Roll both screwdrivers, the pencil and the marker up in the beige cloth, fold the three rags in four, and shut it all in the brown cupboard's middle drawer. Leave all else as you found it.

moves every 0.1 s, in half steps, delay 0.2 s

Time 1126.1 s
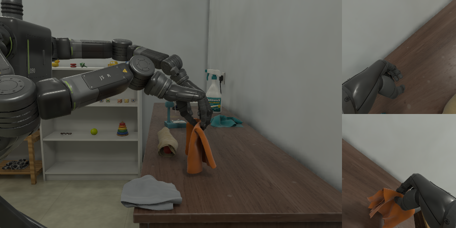C510 R526544438538593502592462505000t514538623i521552626m504552625r488547622l473549609e426523385 L531553534499600495400500508018t515470624i521436625m504436625r488436621l472435609e446488587

hold
hold
hold
hold
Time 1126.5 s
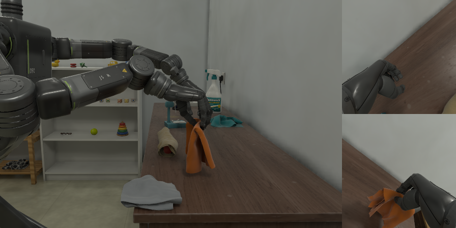C510 R526544438538593502592462505000t514538623i521552626m504552625r488547622l473549609e426523385 L531553534499600495400500508018t515470624i521436625m504436625r488436621l472435609e446488587

hold
hold
hold
hold
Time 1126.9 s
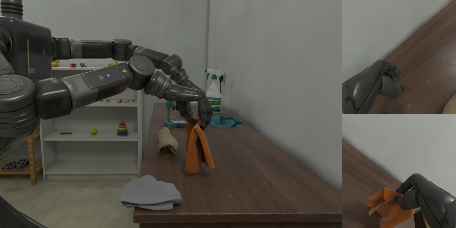C510 R526544438538593502592462505000t514538623i521552626m504552625r488547622l473549609e426523385 L531553534499600495400500508018t515470624i521436625m504436625r488436621l472435609e446488587

hold
hold
hold
hold
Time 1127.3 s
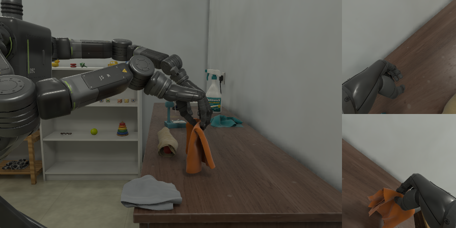C510 R526544438538593502592462505000t514538623i521552626m504552625r488547622l473549609e426523385 L531553534499600495400500508018t515470624i521436625m504436625r488436621l472435609e446488587

R496500501501500496500
R492502502500500492500
R488508503500500485500
R485512506500500479500
R481518507502498472500
R477520507504498470500
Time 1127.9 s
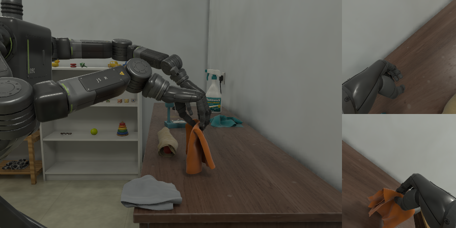C510 R525545439544590502590456505000t514538623i521552626m504552625r488547622l473549609e423527384 L531553534499600495400500508018t515470624i521436625m504436625r488436621l472435609e446488587

R474522505503500474500
R473522506500500479500
R473520506501500483500
R472520504502500485500
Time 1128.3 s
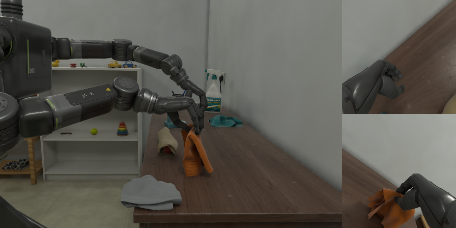C510 R521549440559581504581441505000t514539623i521552626m504552625r488547622l473549609e414534383 L531553534499600495400500508018t515470624i521436625m504436625r488436621l472435609e446488587

R471520502500500485500
R469522501500500485500
R469522501500500485500
R471522500500500485500e462526505
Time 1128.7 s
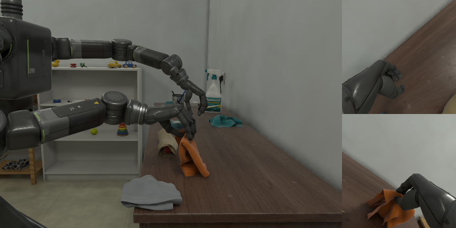C510 R516554440568573504573432505000t514539623i521552626m504552625r488547622l473549609e407540383 L531553534499600495400500508018t515470624i521436625m504436625r488436621l472435609e446488587

R471520502501500487500
R471518502501500489500
R471518500
R471518500
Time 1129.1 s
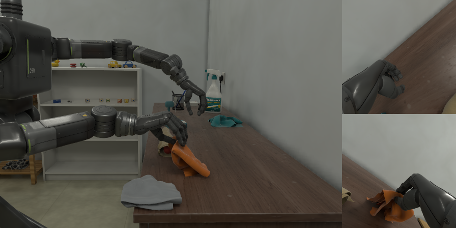C510 R511558440573568505568427504000t514539623i521552626m504552625r488547622l473549609e399545384 L531553534499600495400500508018t515470624i521436625m504436625r488436621l472435609e446488587

R471518500499500498500
R471518500
R471518500499500498500
R471518500501500498500
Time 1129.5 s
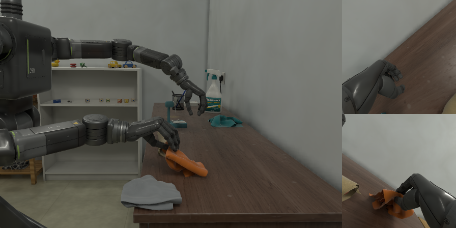C510 R505562440575566505566425504000t514539623i521552626m504552625r488547622l473549609e394547384 L531553534499600495400500508018t515470624i521436625m504436625r488436621l472435609e446488587

R471518500
R471518500501500498500e475506499
R471516500e477504498
R469516501499500498500e475504499
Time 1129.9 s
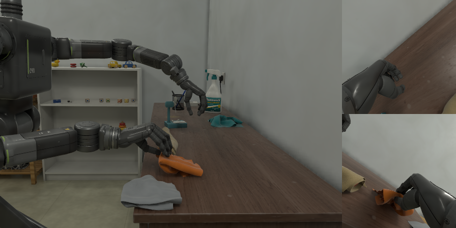C510 R500565440576565505565424504000t514539623i520552626m504552625r488547622l473549609e388549384 L531553534499600495400500508018t515470624i521436625m504436625r488436621l472435609e446488587

R469514501e473502499
R469512501e474500497
R468510499
R466510499
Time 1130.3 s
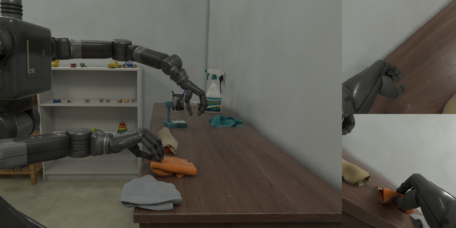C510 R495569440576565505564424504000t514539623i520552626m504552625r488547622l473549609e383549384 L531553534499600495400500508018t515470624i521436625m504436625r488436621l472435609e446488587

R466510499
R467508501
R469508501
R473506499
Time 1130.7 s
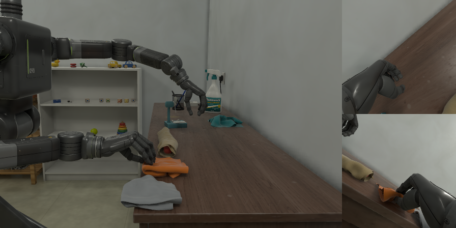C510 R489571440576565505564424504000t514539623i520552626m504552625r488547622l473549609e378549383 L531553534499600495400500508018t515470624i521436625m504436625r488436621l472435609e446488587

R479504500
R485502500
hold
hold
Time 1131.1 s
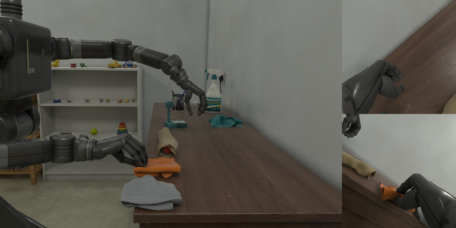C510 R484572440576564505564424504000t514539623i520552626m504552625r488547622l473549609e374549382 L531553534499600495400500508018t515470624i521436625m504436625r488436621l472435609e446488587

hold
Rm500495498
Rt502511496i500493497m500500499r499505501l499504500
Rt501499499i500505499m500508500r499513501l499511501
Rt501490501i500513500m500513500r500517500l499517501
Rt501487501i500516500m500513500r501511499l500512500
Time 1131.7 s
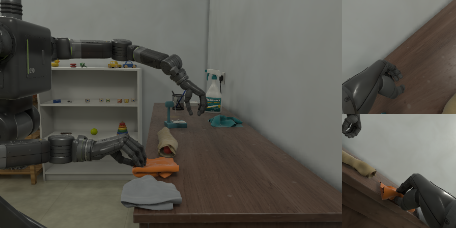C510 R484573439576565505564424504000t514539623i521553626m504554625r487552622l472553610e374549382 L531553534499600495400500508018t515470624i521436625m504436625r488436621l472435609e446488587

Rt500489502i500511500r501509499l501509499
Rt500495501i500504500l501505499
Rt500499500
Ri500499500
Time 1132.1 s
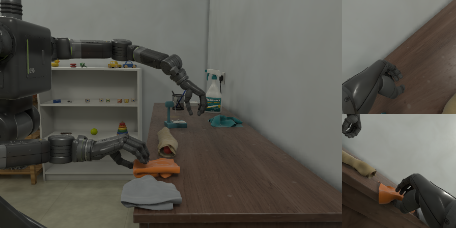C510 R484573439576565505564424504026t515526625i521567626m504567625r488566621l472567609e374549382 L531553534499600495400500508018t515470624i521436625m504436625r488436621l472435609e446488587

Rt500501500
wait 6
R494498502
R490498501
R482500501499500498500
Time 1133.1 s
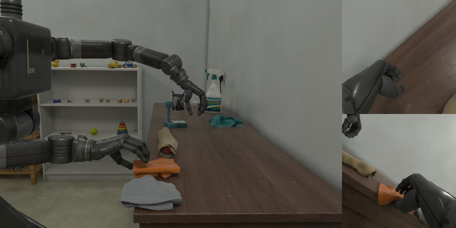C510 R483573440576565505564424504024t515527625i521567626m504567625r488567621l472569609e374549382 L531553534499600495400500508018t515470624i521436625m504436625r488436621l472435609e446488587

R475500499e486492494
R467502501500500500500e483488490
R463500500499500502500
R461498501
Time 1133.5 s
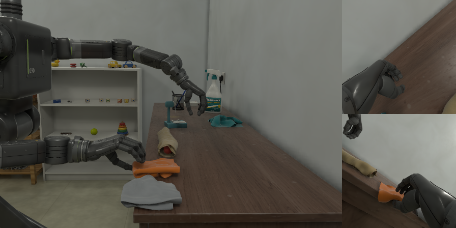C510 R479573439576564505564423504024t515527625i521567626m504567625r488567621l472569609e371547381 L531553534499600495400500508018t515470624i521436625m504436625r488436621l472435609e446488587

R464494498499500504500
R470488498500500506500
R477482500499500511500
R487474499498502515500
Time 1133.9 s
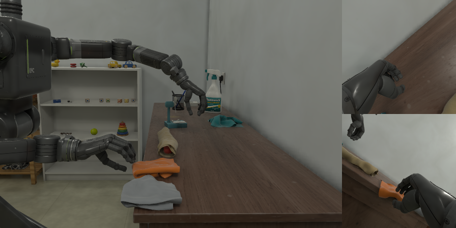C510 R473572439575566505566425504024t515527625i521567626m504567625r488567621l472569609e368544379 L531553534499600495400500508018t515470624i521436625m504436625r488436621l472435609e446488587

R496466499499500519500
R503460497498500523500
R506460498499500525500
R510458499499500525500
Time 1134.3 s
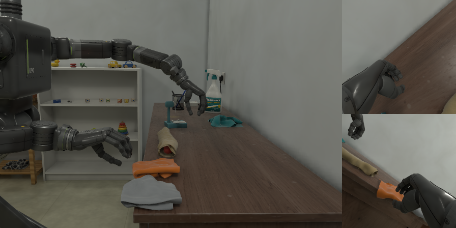C510 R471566438565576504576435505024t515527625i521566626m504567625r488567621l472569609e372538374 L531553534499600495400500508018t515470624i521436625m504436625r488436621l472435609e446488587

R510460499498500523500
R513462496498500523500
R517466493498500523500
R524470491500500521500
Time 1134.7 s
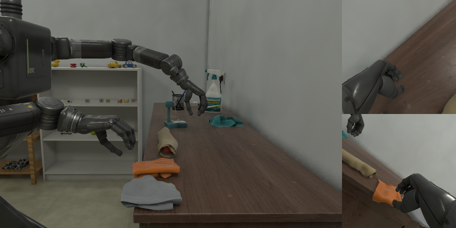C510 R473560438553585503584447505024t515527625i521566626m504567625r488567621l472569609e381532370 L531553534499600495400500508018t515470624i521436625m504436625r488436621l472435609e446488587

R528474490499500517500
R532478489499500517500
R532478489499500517500
R532478489499500517500
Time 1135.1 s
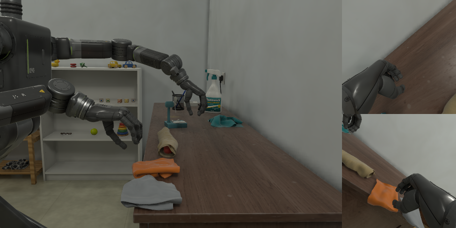C510 R478556436542591502591458506024t515527625i521566626m504567625r488567621l472569609e389529369 L531553534499600495400500508018t515470624i521436625m504436625r488436621l472435609e446488587

R533478491499500517500
R534480488499500517500
R534480488501500516500
R534480488501500516500
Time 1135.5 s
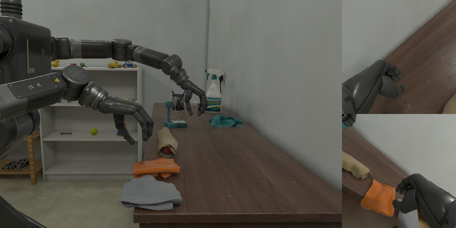C510 R485552433529596501595471506024t515527625i521566626m504567625r488567621l472569609e397527370 L531553534499600495400500508018t515470624i521436625m504436625r488436621l472435609e446488587

R532478489499500517500
R533478491499500517500
R533478491499500517500
R530482489498500515500
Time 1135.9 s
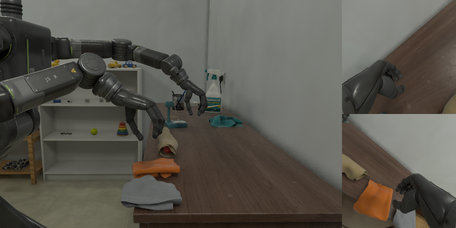C510 R491549431519598501598481506024t515527625i521566626m504567625r488567621l472569609e405525372 L531553534499600495400500508018t515470624i521436625m504436625r488436621l472435609e446488587

R526484490499500513500
R519488493498500509500
R512490497499500504500
hold
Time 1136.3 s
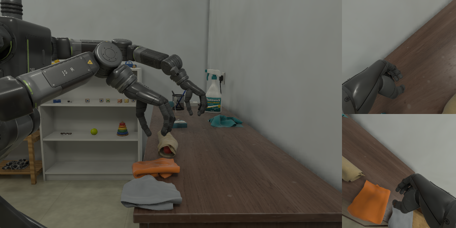C510 R496546429510599501599490506024t515527625i521566626m504567625r488567621l472569609e412524375 L531553534499600495400500508018t515470624i521436625m504436625r488436621l472435609e446488587

R501496502500500500500
R499496502
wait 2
B503500500
B513501500
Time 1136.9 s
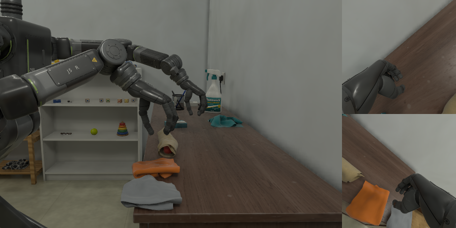C510 R497546429509600500599491507024t515527625i521566626m504567625r488567621l472569609e413524376 L531553534499600495400500508018t515470624i521436625m504436625r488436621l472435609e446488587

B527503501
B540504501
B549504501
B552504501
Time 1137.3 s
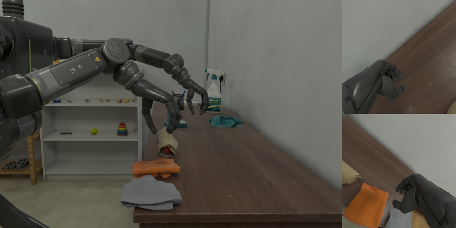C510 R503545430510599500599490507024t515527625i521566626m504567625r488567621l472569609e423524377 L537552535500600495400500508018t515470624i521436625m504436625r488436621l472435609e455488588

B549504502
B542504502
B530503501
B515502500
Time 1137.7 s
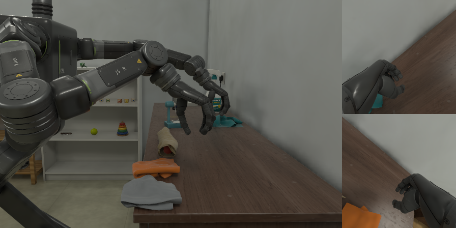C510 R526546433509600500599491507024t515527625i521566626m504567625r488567621l472569609e444524379 L560554538499600495400499507018t515470624i521436625m504436625r488436621l472435609e476488591

hold
hold
hold
hold
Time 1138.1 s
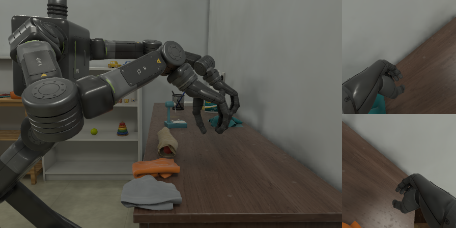C510 R531545434509600500599491507024t515527625i521566626m504567625r488567621l472569609e447524380 L565553539499600495400500507018t515470624i521436625m504436625r488436621l472435609e479487592

hold
hold
hold
hold
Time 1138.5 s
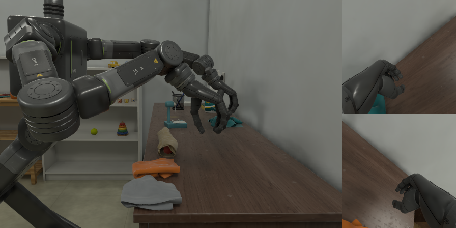C510 R532546434509600500599491507024t515527625i521566626m504567625r488567621l472569609e448524380 L565553539499600495400499507018t515470624i521436625m504436625r488436621l472435609e479488591

hold
hold
Lm500501500l500501500
L498498507t500496500i500505500m500505500r500504500l500505500
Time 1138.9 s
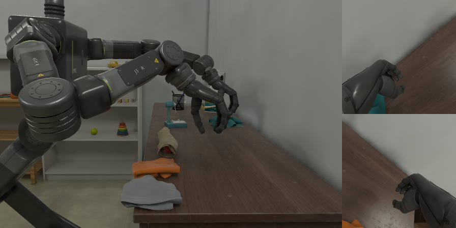C510 R531546434509600500599491507024t515527625i521566626m504567625r488567621l472569609e448524380 L565553539499600495400500507018t515470624i521436625m504436625r488436621l472435609e479488592

L496498516499500498500
L495498533501498498500i500505500m500505500r500505500
L494500545501498496500i500501500m500501500
L494502558503498495500t500492498i500505499m500503499
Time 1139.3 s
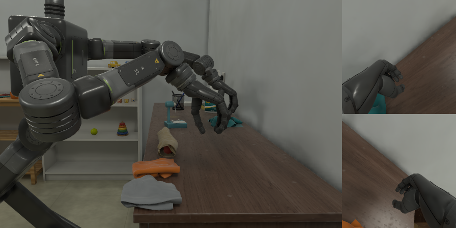C510 R531546434509600500599491507024t515527625i521566626m504567625r488567621l472569609e448524380 L565553541500600495400500507011t515466624i521441625m504441626r488440621l472439609e478488594

L494502566502498493500t500500501i500501500m500501500
L493502569502498493500t500496499i500503499m500502499
L493502571500498494500t501487495i499507497m500504498e474496539
L493504571500498494500t500500501i500499500m500499500e473498537
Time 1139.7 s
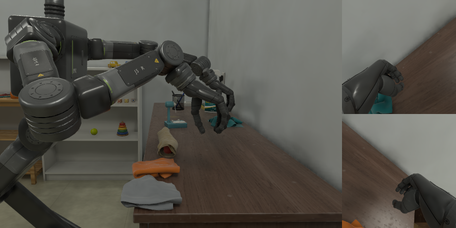C510 R531546434509600500599491507024t515527625i521566626m504567625r488567621l472569609e448524380 L564554552504600496400504505005t515463624i521444625m504443625r488442621l472440609e474489601

L493504569502498493500
L490512565505498495500t500506502
L490520561505496495500
L489530557505496495500t500501500
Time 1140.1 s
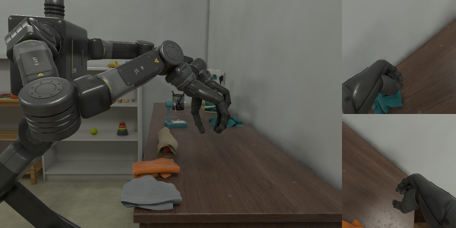C510 R531546434509600500599491507024t515527625i521566626m504567625r488567621l472569609e448524380 L563555567508600498400508504005t515463625i521443625m504443625r488442621l472440609e468489608

L489536555504496493500
L489534549505496495500
L489532543505496495500
L492522531
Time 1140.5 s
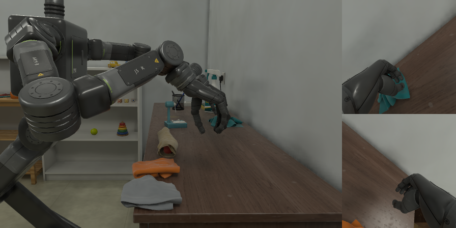C510 R531546434509600500599491507024t515527625i521566626m504567625r488567621l472569609e448524380 L561562578512599501401512502006t515464625i521443625m504442625r488442621l472440609e464493613

L495514520503498497500
L498504509
hold
L498498501500500500500
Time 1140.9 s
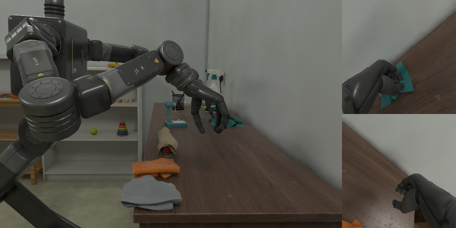C510 R531546434509600500599491507024t515527625i521566626m504567625r488567621l472569609e448524380 L560565582514599503401514501006t515464625i521443625m504442625r488442621l472440609e463495614

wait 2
R498498494 L498498499
R501496487 L498500499
R503496474 L499504496501502498500
R504496463 L500508494503504497500
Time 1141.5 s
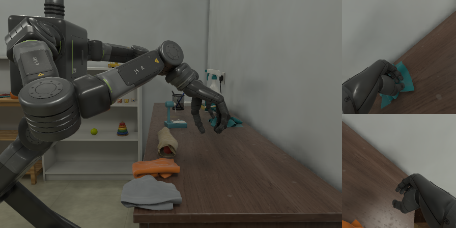C510 R531546433509600500599491507024t515527625i521566626m504567625r488567621l472569609e447524380 L560566582514599504401514500006t515464625i521443625m504442625r488442621l472440609e463495614

R505496451 L500510492503506495500
R507494444 L500510492505506495500e503502497
R508494440500502500500 L500512492505506495500
R508494441 L500512494505504495500
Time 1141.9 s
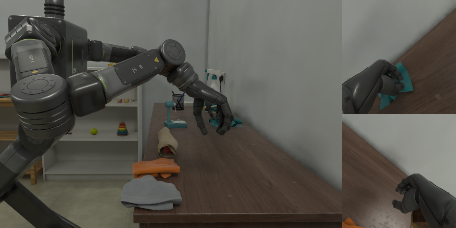C510 R533545425509600500599491507024t515527625i521566626m504567625r488567621l472569609e444521376 L561568581517598505401517504006t515464625i521443625m504442625r488442621l472440609e463496614

R510494441 L501514496503504497500
R510496441500500500500 L501512496
R508498441 L499514498
R509498443 L499514498499500498500
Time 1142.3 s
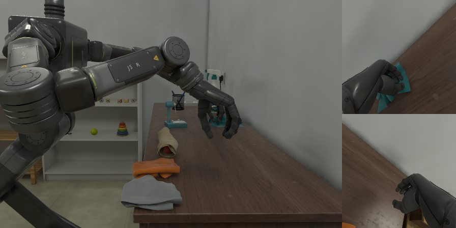C510 R535544413509600500599491506024t515527625i521566626m504567625r488567621l472569609e440518373 L561571580519598507402519507006t515464625i521443625m504442625r488442621l472440609e464497613

R508496448 L500512500
R508496456 L500510500
R503498468 L499506502
R502498479 L498504501
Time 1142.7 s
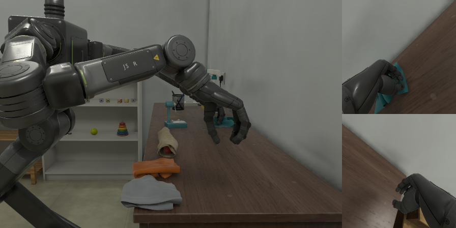C510 R537544403509600501599491507024t515527625i521566626m504567625r488567621l472569609e438516371 L562573580520598507402519507006t515464625i521443625m504442625r488442621l472440609e464499612

hold
hold
hold
hold
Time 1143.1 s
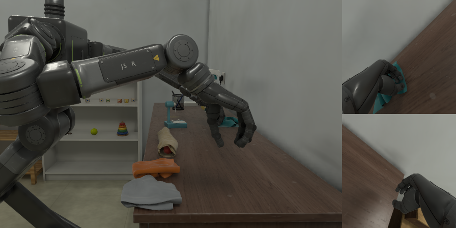C510 R538544400509600501599491506024t515527625i521566626m504567625r488567621l472569609e437515371 L562574580520598507402519507006t515464625i521443625m504442625r488442621l472440609e464500612

L498500501
L500502500
hold
L501502502
L499504502
hold
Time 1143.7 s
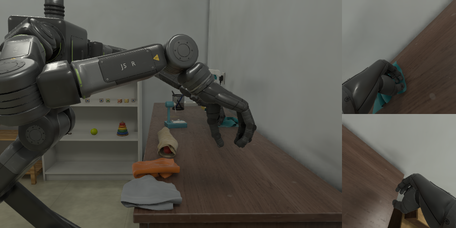C510 R538544400509600501599491506024t515527625i521566626m504567625r488567621l472569609e437515371 L562574580520598507402519507006t515463624i521443625m504442625r488442621l472440609e464500612

hold
L499502502
Lt501501500
Lt501502500
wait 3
L498502499
L497502497t501498500i500501500m500501500r500504500l501505500
L497502488t501493498i500503499m500502499r500505500
L498502480t502488496i499506498m500503499r500505500l500505500
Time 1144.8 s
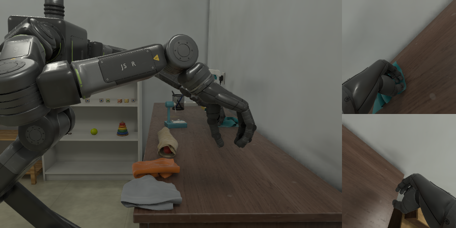C510 R538545400509600501599491506024t515527625i521566626m504567625r488567621l472569609e437515371 L562575580520598507402519507005t515463624i521443625m504443625r488443621l472441609e464500612

L499502469t501492497
L498500465t500497499i500502499
L498500463t500499500
L498502463t501500500i500501500
